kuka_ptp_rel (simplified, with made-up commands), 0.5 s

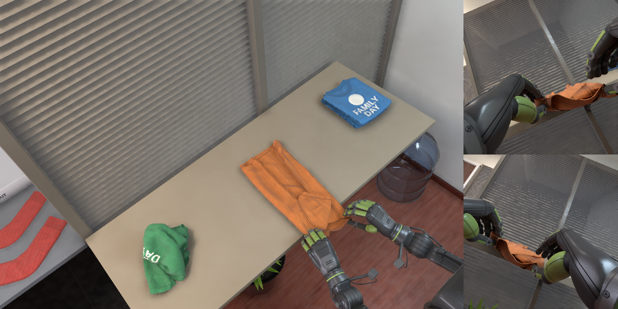R joints -21 -2 -14 111 -32 8 36, 437 -54 19, 81 35 -47, 50 -1 86, 23, tips 15 28 124, 21 66 125, 4 66 125, -12 67 122, -28 69 109. L joints -15 1 -14 107 -25 6 32, 468 70 18, 81 -33 -47, -50 1 -87, 1, tips 16 -42 123, 21 -58 125, 3 -58 125, -12 -53 121, -28 -55 109. Torso joints 479. Base. Camera 68 560 1290, 52 -31 -79, -63 -77 -12

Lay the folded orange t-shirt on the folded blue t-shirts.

R: PTP_REL {A1 -1.06, A2 0.09, A3 0.09, A4 0.71, A5 0.01, A6 0.39, A7 -0.13}
R: GRIP(31.8)
R: SET_thumb({thumb_x -0.1, thumb_y -2.6, thumb_z -0.1})
R: SET_index({index_x 0.0, index_y 3.1, index_z 0.0})
R: SET_middle({middle_x 0.0, middle_y 3.1, middle_z 0.0})
R: SET_ring({ring_x 0.0, ring_y 2.1, ring_z 0.0})
R: SET_little({little_x -0.1, little_y 3.0, little_z 0.0})
L: GRIP(0.0)
